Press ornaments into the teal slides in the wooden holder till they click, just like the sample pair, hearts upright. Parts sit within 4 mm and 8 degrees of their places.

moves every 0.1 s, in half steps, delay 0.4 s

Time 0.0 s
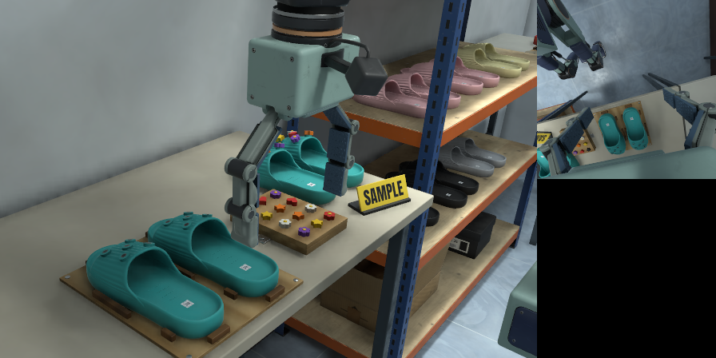C525 R511573384501600500436501423138e590478413

hold
B501501500
B502505500
B505510500
B507515500
B510520500
B512524500
B513527500
B515530499
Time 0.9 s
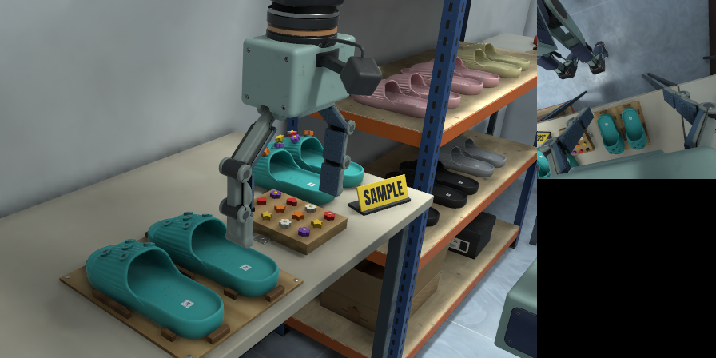C525 R509573383501600500436500423138e588478412

B516533499
B517535500
B517536500
B518536500
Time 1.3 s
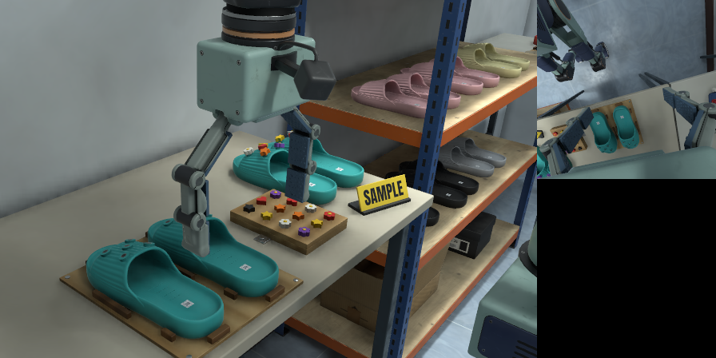C525 R499573378501600500436500423138e578478408

B518536500
B517535500
B517534500
B516532500
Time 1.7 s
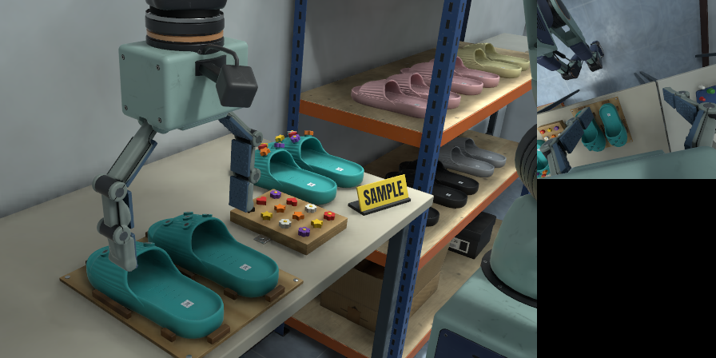C525 R483573372501600500436500423138e563478401

B515530499
B512526499
B511522500
B509518500
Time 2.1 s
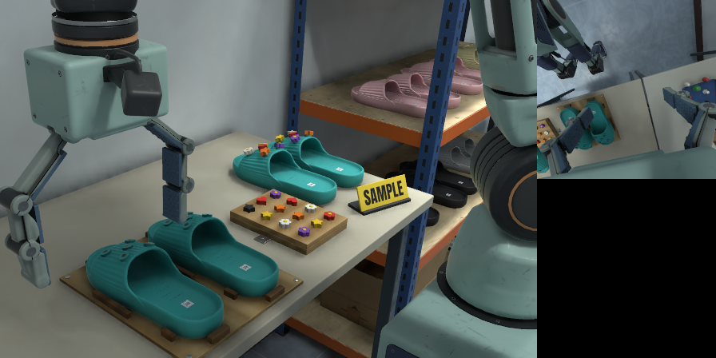C525 R468573365501600500436501423138e547478394

B506513500
B504508500
B502503500
hold
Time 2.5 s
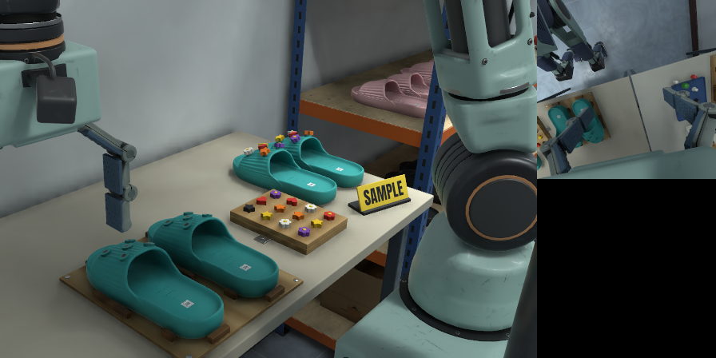C525 R455573359501600500436501423138e535478389

hold
hold
hold
R511504532500500500460
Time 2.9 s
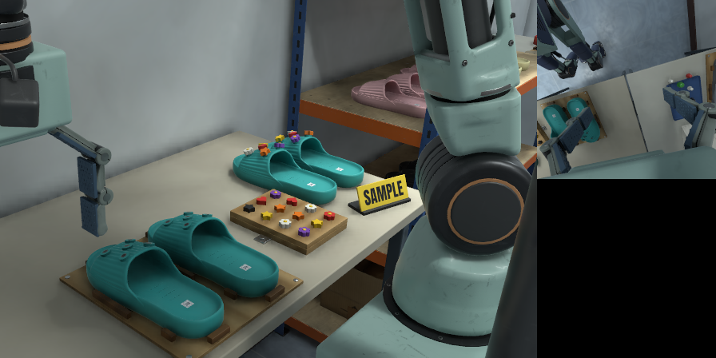C525 R451573358501600500436501423138e530478387

R524508565500502500460
R535510589500504500460
R539514598500504500460
R541516604500502500460
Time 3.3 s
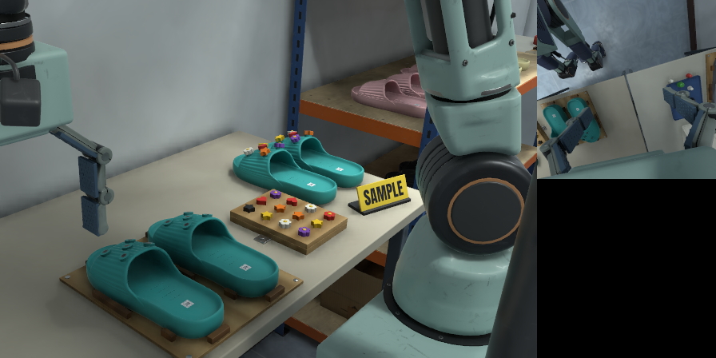C525 R451573358501600500436500423138e531478387

R540516603502502499460
R541518604502504499460
R539518604502504499460
R539520604502504499471
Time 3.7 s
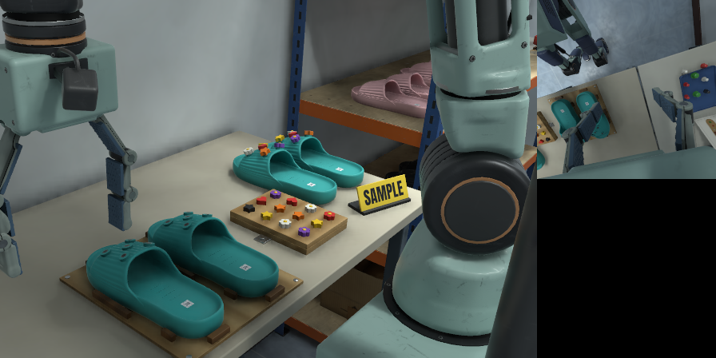C525 R458575375500600500434500425099e540476389

R539520604
R540520603502502499500
R540522603503504500500
R539524604
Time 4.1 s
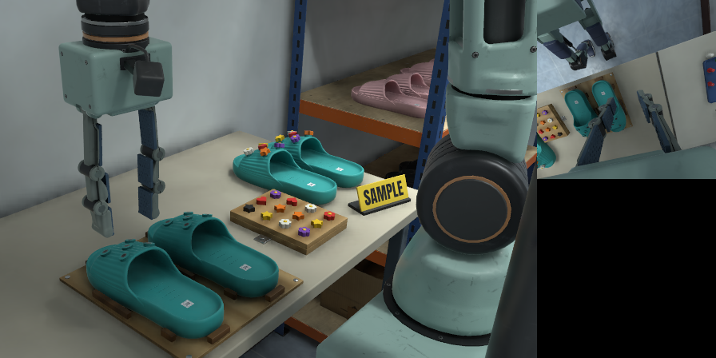C525 R467579398500600499432500426041e547475390

R539524604502504499500
R539524601
R539526601503504500500
R539526601
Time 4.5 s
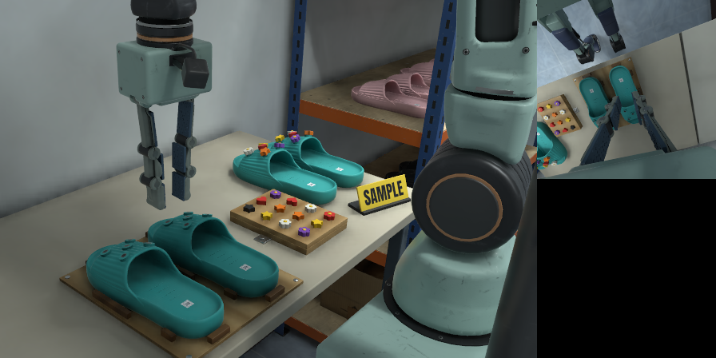C525 R475584421500600499431500428027e549475392

R539528601502502499500
R538528599502504499500
R539530601
R539534601503504500500
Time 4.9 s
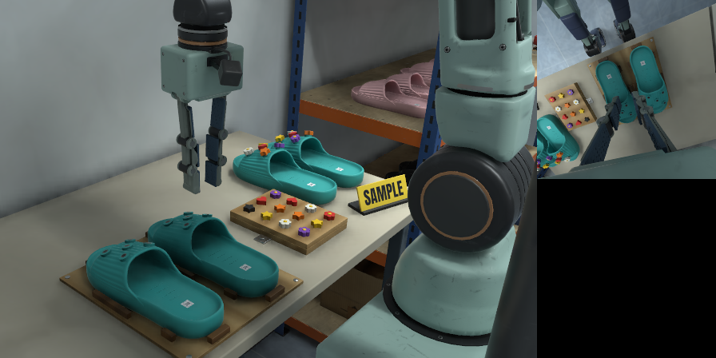C525 R484589444500600499429500430027e545476398

R538536599
R538538599502504499500
R537542598
R535548592501502502500e490534573
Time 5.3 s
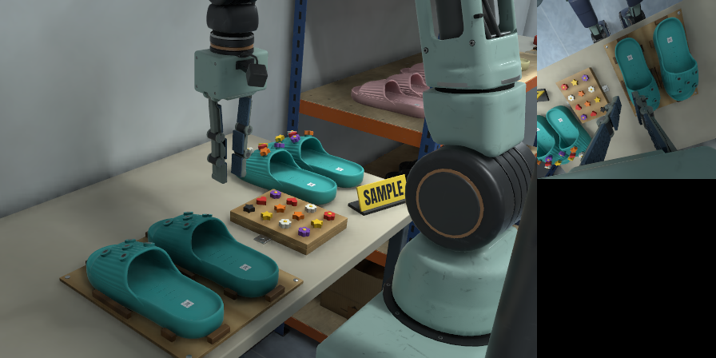C525 R492596466500600499427500431027e539478408

R530548580501504502500e495534566
R522548556
R511546534
R504526515
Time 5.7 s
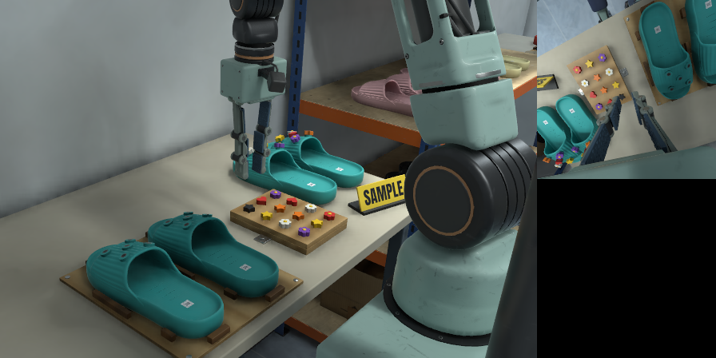C525 R500604487501600499426500433027e533485423

R501506504503500500500
hold
hold
R501520494500502500500
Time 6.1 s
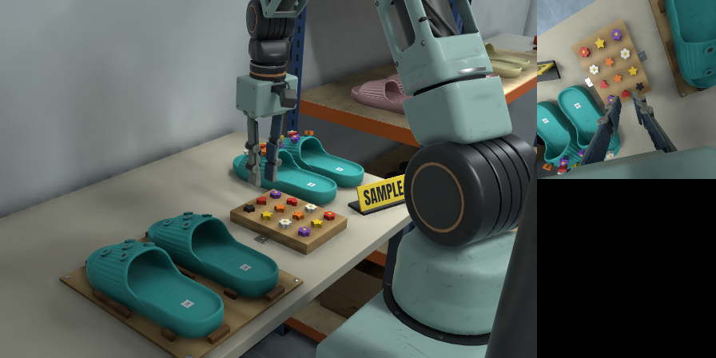C525 R505615501500600499424499435027e532492436

R501540492
R501544494500502500500
R500532500
R500518500
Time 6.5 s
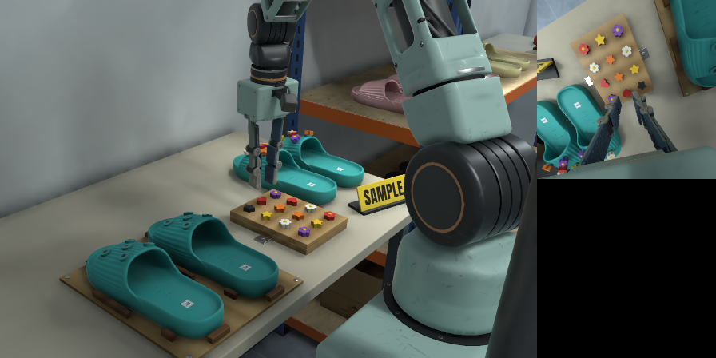C525 R505616501500600500424500435027e532492436

hold
hold
hold
R500500500500500500473
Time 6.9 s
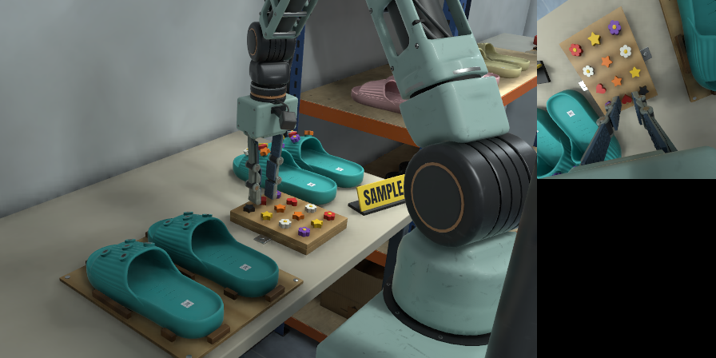C525 R506624500500600500423500436027e530495439

hold
hold
hold
hold
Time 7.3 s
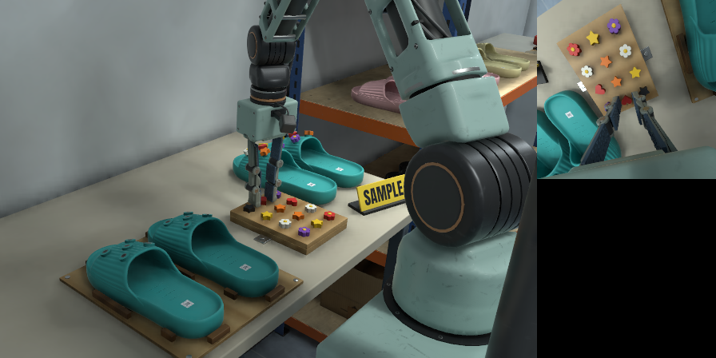C525 R506625500500600500423500436026e530495439

hold
R500492500
R500480500
R492468489499498498500
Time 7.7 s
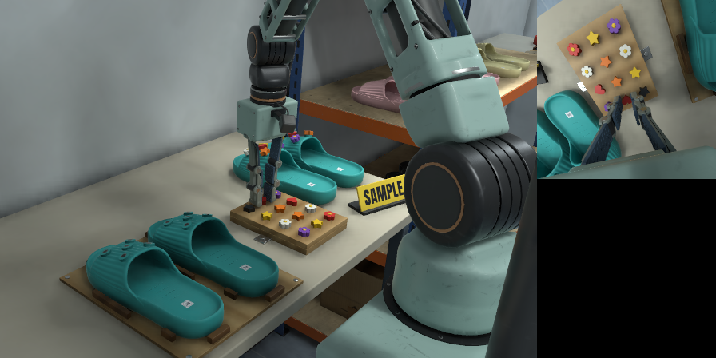C525 R506625500500600500423500436020e530495439

R474464472498496497500
R455462454495496494500
R441464442492494493500
R431468432492494493500
R428470429492494493500
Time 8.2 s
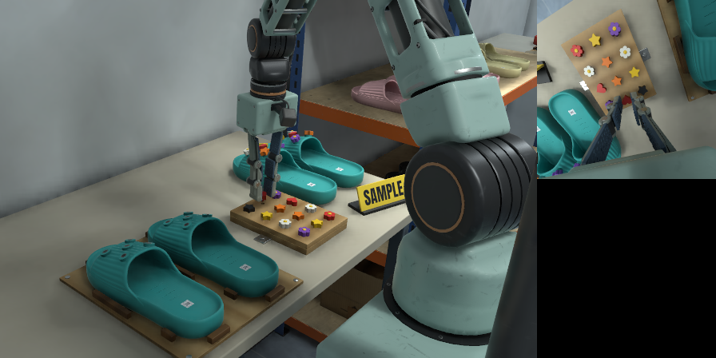C525 R505621499500600500424500435020e530493437

R430472430491492492500
R430474430491492492500
R430476428492494493500
R429478426491494494500
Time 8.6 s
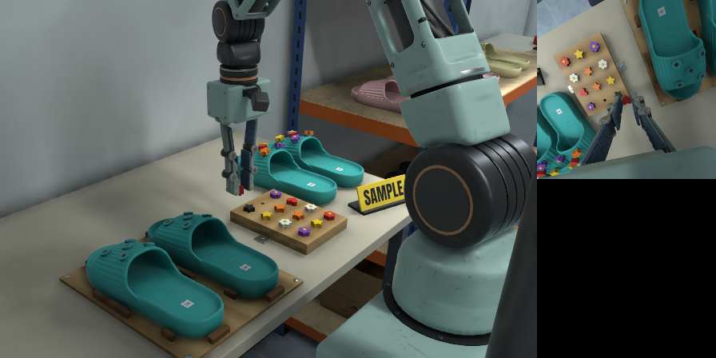C525 R493613487505600496427501432020e526490429

R431480429491492494500
R427482427492492493500
R428482424492494493500
R430484425492494493500
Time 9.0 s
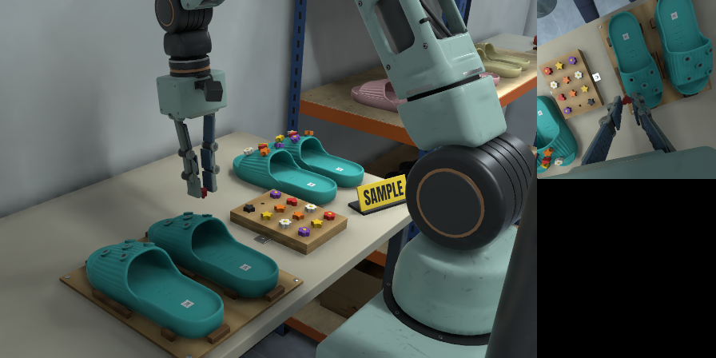C525 R477607471512599491430502428020e520490423

R437494430492494493500
R446506436494494495500
R466512455495496496500
R487510480
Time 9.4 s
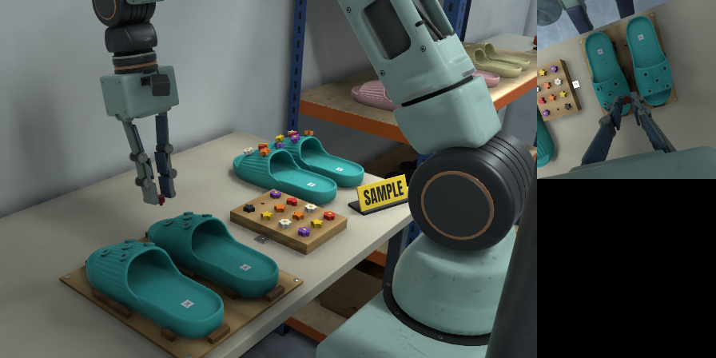C525 R462602455517598486434501425020e513492419

R499506496
R500504500498500501500
hold
hold
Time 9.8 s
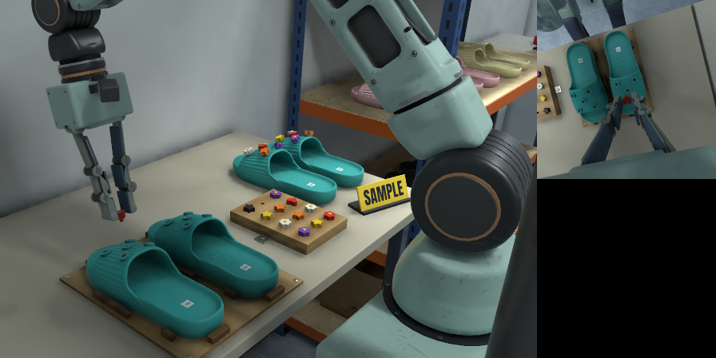C525 R451603442523596483438501422020e505497417

hold
R509516498500502500500
R516534495
R515536494
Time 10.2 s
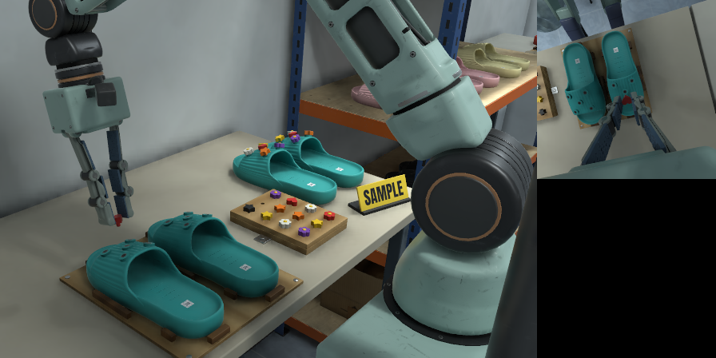C525 R450604441522596482438500422020e505497417

R508526494
R504520495
R503518498
R505524496
